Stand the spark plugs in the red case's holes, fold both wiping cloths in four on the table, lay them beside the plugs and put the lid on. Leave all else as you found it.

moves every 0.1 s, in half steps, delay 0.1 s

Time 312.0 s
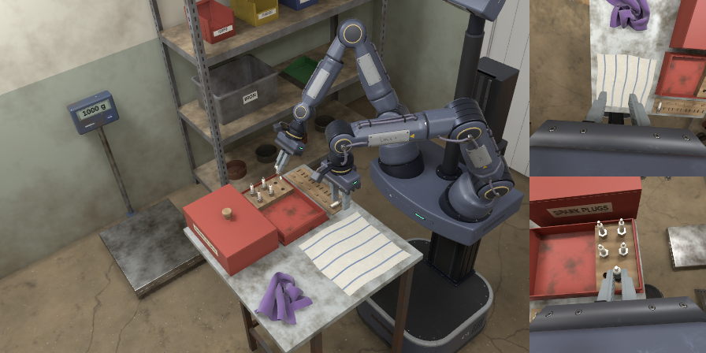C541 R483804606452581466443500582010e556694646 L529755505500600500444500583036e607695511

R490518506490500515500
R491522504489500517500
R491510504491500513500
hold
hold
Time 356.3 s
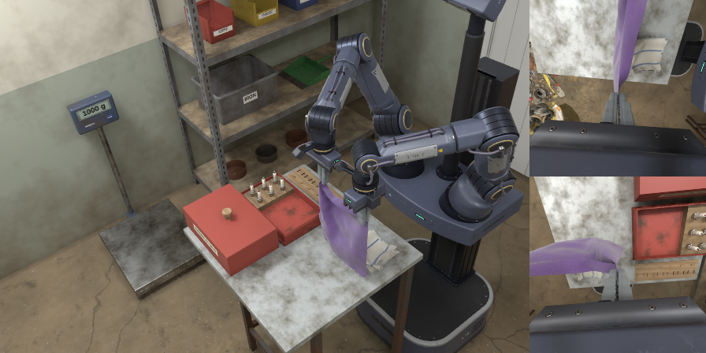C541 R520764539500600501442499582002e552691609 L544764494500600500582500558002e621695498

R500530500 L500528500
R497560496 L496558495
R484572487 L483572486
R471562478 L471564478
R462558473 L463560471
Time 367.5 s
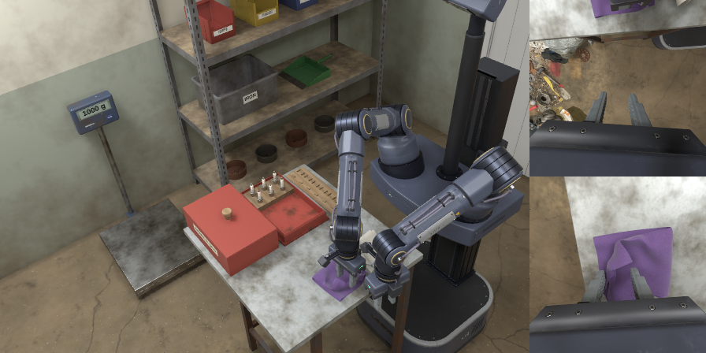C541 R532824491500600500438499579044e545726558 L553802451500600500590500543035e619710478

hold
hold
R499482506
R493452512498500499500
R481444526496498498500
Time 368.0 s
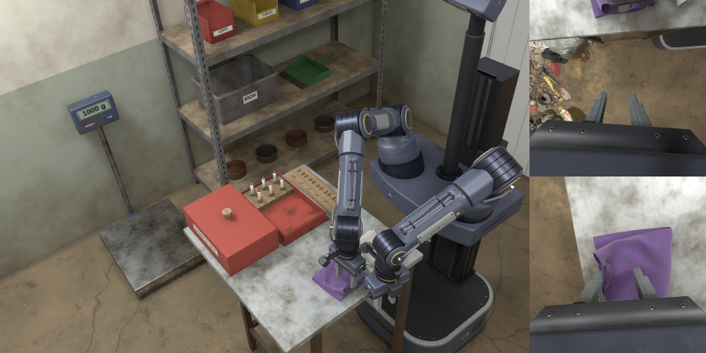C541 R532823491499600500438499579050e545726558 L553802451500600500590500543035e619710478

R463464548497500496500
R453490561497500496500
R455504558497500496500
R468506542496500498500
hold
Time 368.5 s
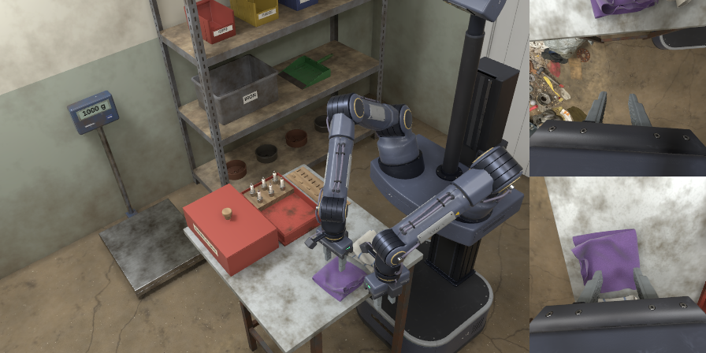C541 R523816502502600498438503578050e540718569 L553802452500600500590500543035e619710478

hold
R502498501
hold
R497512505500498500500
R495538509500492500500
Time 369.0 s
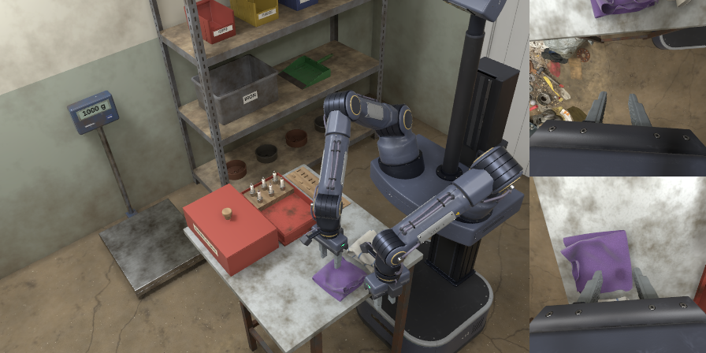C541 R521817504502600497438504578050e539717571 L553802452500600500590500543035e619710479

R494550511500490500500
R496542507500494500500
R500528504
R501524503
R501518503
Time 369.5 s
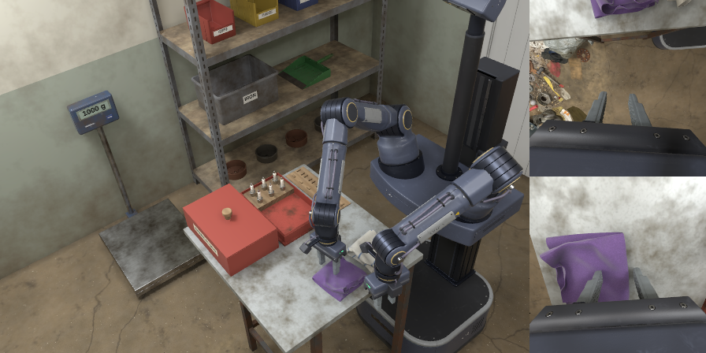C541 R520827506503600497434504575050e536723569 L553802452500600500590500543035e619710479

hold
R501502503
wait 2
R501502503500500500460
R501502503500500500460
R501502503502500501460
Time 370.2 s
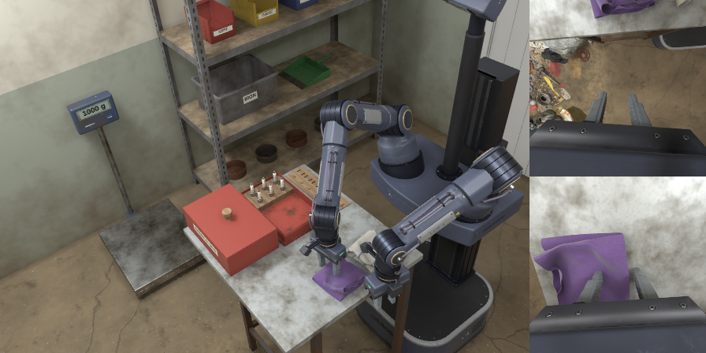C541 R520829505503600497434504575050e536723568 L553802452500600500590500543035e619710478

R501502503502500501460
R500504504502500501490
R500504504500500500492
R502504505500500500494
R503504504
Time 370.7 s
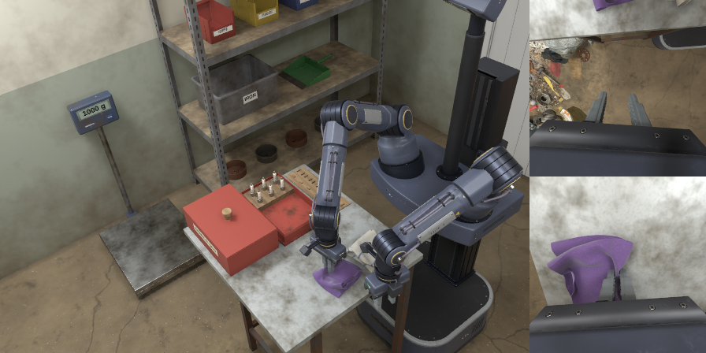C541 R520829505503600497434504575016e536723569 L553802452500600500590500543035e619710478

R504504502502500501480
hold
hold
hold
hold
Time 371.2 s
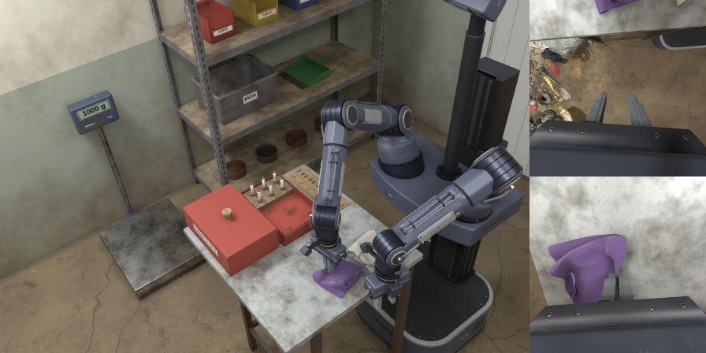C541 R520829505502600497434504575004e536723568 L553802452500600500590500543035e619710478

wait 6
R499468506500502500500
R498430508502504501500
R500408513502504501500
R501410528502504501500
R499416549502506501500
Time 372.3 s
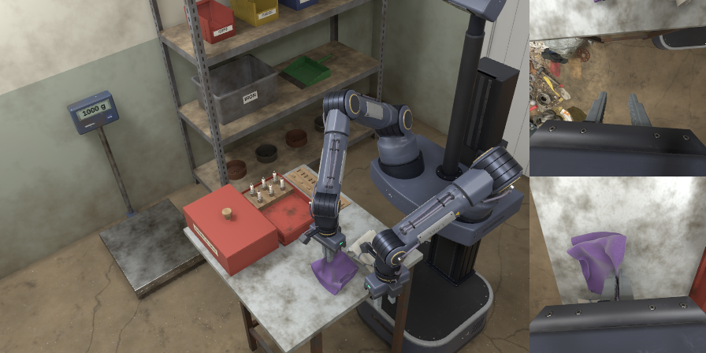C541 R520815507502600498436503577004e538717572 L553802452500600500590500543035e619710479

R496418566502508501500
R490430581504508502500
R484446589504508502500
R470470593e495470572
R462492591503504499500
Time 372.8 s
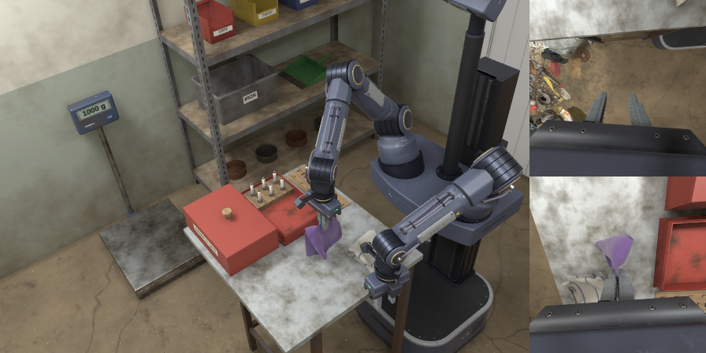C541 R518797526500600499441500581004e542702589 L553802452500600500590500543035e619710478

R456510590
R455516585500502500500
R455522576
R457526568
R460530562
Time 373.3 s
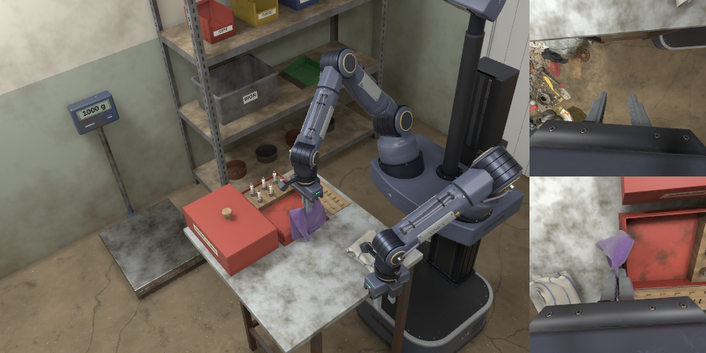C541 R506801548500600500442500581004e540699604 L553802452500600500590500543035e619710478

R459530560
R459532560
R461532556
R464534554
R467532548
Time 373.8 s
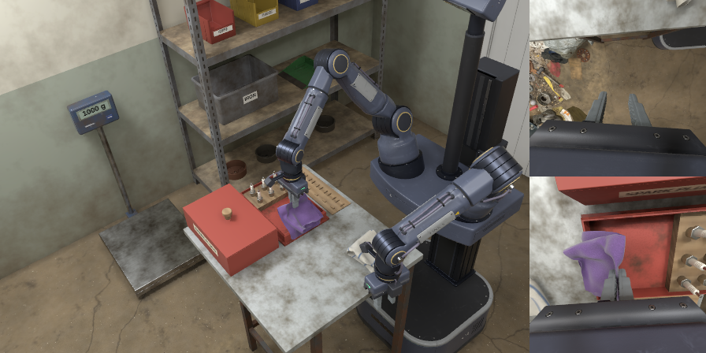C541 R495810563500600500442500581004e535702610 L553802452500600500590500543035e619709478

R469534545
R470536543
R476536537
R481532531
R488520518501502503500
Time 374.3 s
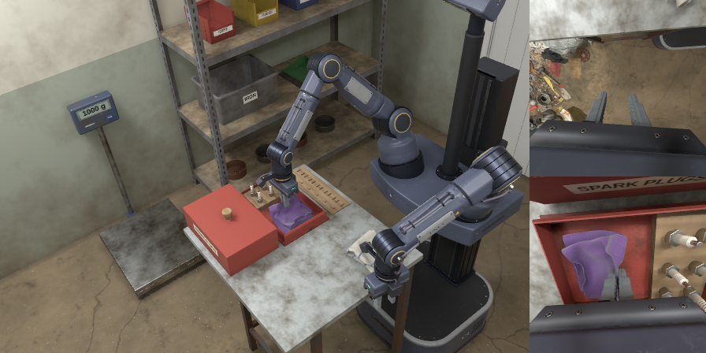C541 R488819574501600500442500581004e530706613 L553802452500600500590500543035e619709478

hold
hold
R503498499500500500500
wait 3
R503500499
hold
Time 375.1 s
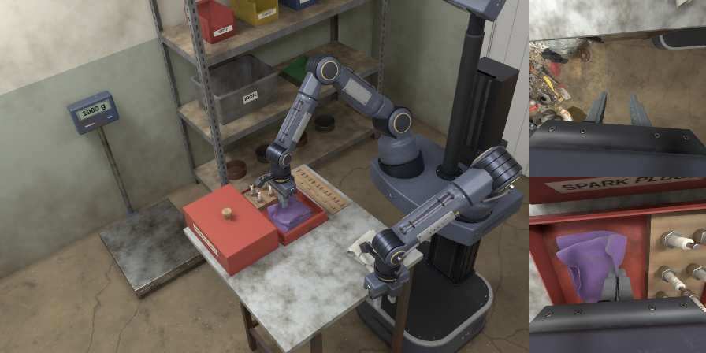C541 R487821575500600500442500582004e528707613 L553802452500600500590500543035e619709478

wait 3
R502498501500500500540
R502498501500500500540
R500498500500500500540
R500498500500500500540
R502498501500500500540
R502498501500500500529
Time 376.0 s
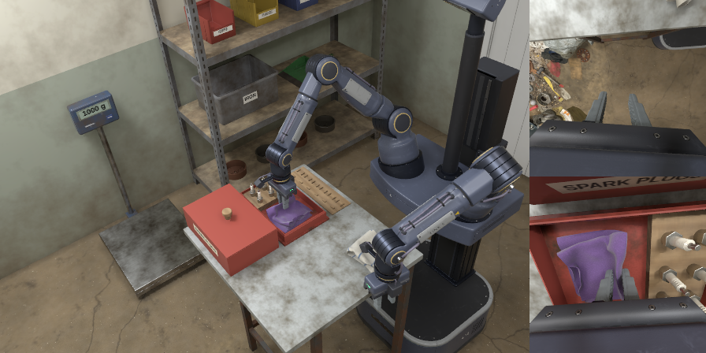C541 R487821575500600500442500582028e528708613 L553802452500600500590500543035e619709478

hold
hold
R502500501
hold
R506474497
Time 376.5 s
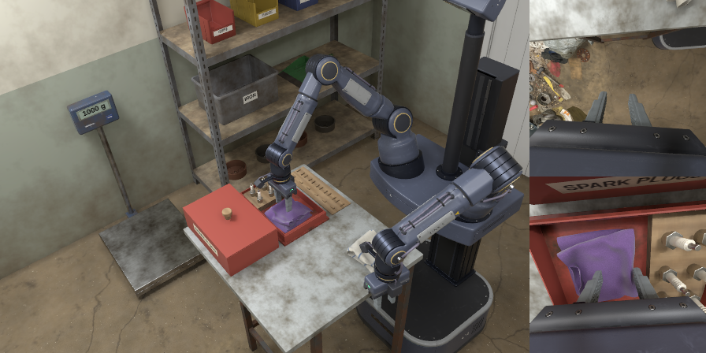C541 R487821575500600500442500582050e528708613 L553802452500600500590500543035e619709478

R513428484
R533406468
R560422453498498499500
R582460444498496499500
R595486437498496499500
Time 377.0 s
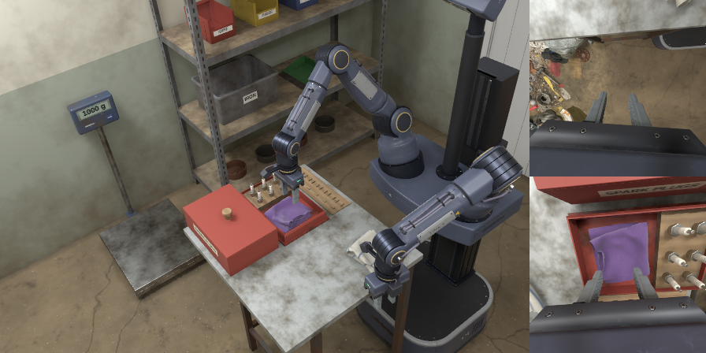C541 R495805567500600499442501581050e537700614 L553802452500600500590500543035e619709478

R600502436499496497500
R600506436499496497500
R604506433498494499500
R603504435498494499500e514498462
R599508438
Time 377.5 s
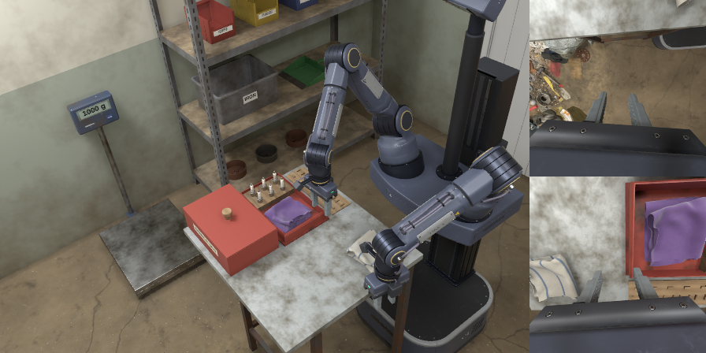C541 R521806549501600499438501579050e543696607 L553802452500600500590500543035e619710478

R592512443497496496500
R582520449
R571528456498498499500
R565536460498498499500
R561542462498498499500
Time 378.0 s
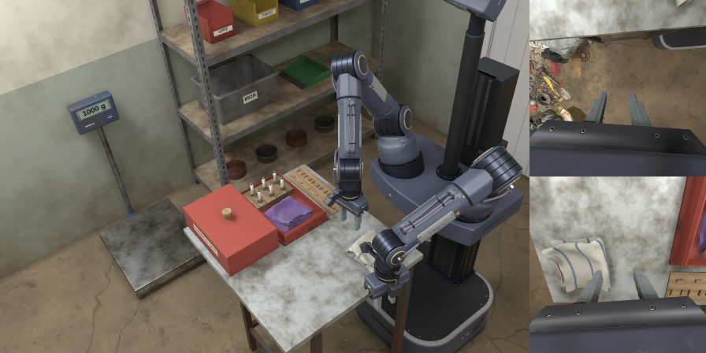C541 R544812534502600498436503577050e547698591 L553802452500600500590500543035e619710478

R545534472498498499500
R523516487
hold
R501498503
hold
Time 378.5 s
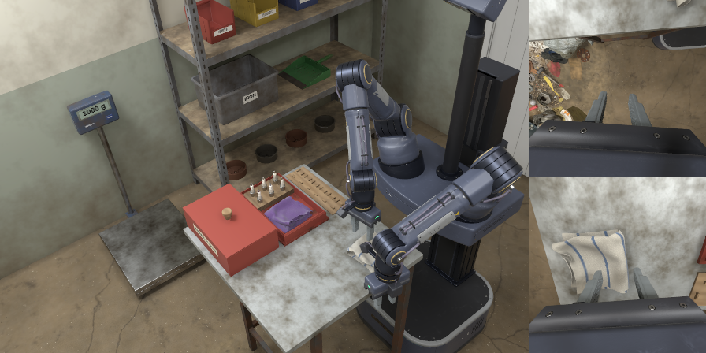C541 R550817530503600497435504576050e549700584 L553802452500600500590500543035e619710478

hold
hold
hold
R500498504
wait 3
R500526500
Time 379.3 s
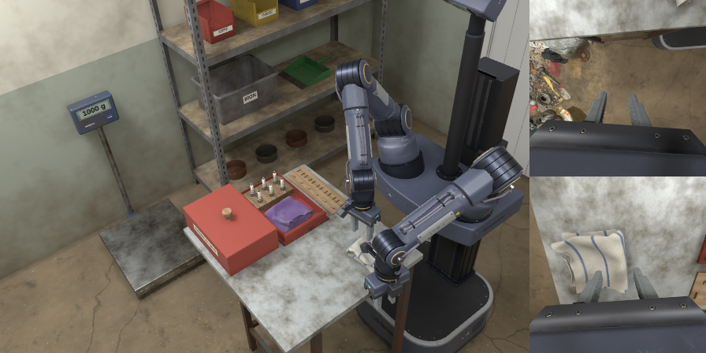C541 R550817530503600497435504576050e548700585 L553802452500600500590500543035e619710478

R498550499
R498550499
R497536501
R499526502
R501522503
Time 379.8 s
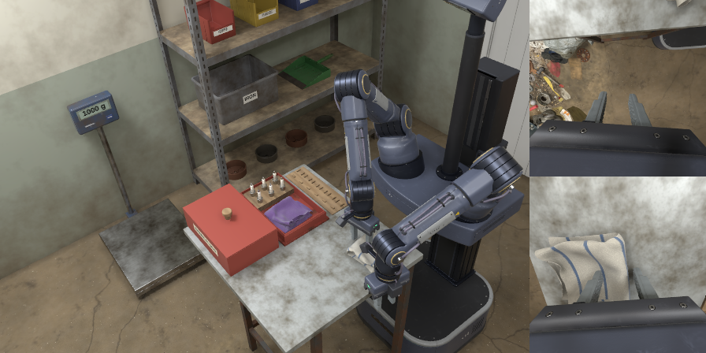C541 R550827530503600497435504576050e547705578 L553802452500600500590500543035e619710478

R501514503
hold
hold
hold
R501504503499500502460
R501504503499500502460
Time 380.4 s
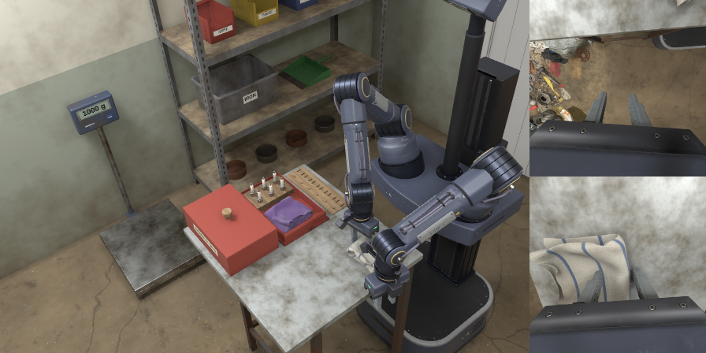C541 R550829530503600497435504576050e546706577 L553802452500600500590500543035e619710478

R501502503502500501460
hold
hold
R502504505502500501490
R502504505500500500490
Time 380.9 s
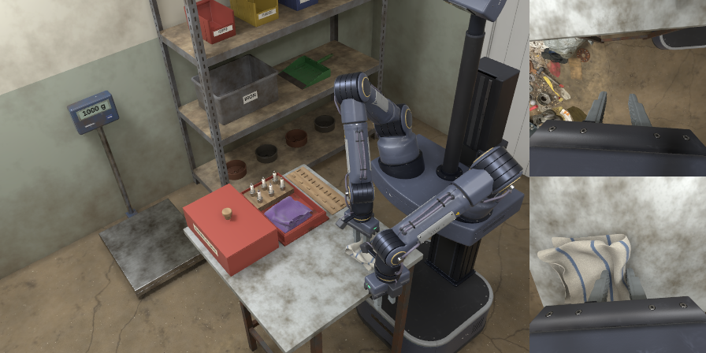C541 R550829529503600496435504576014e547706577 L553802452500600500590500543035e619710478

R501506503500500500494
R501504503500500500490
R502504501502500501490
R501504503502500501490
R500504504500500500495
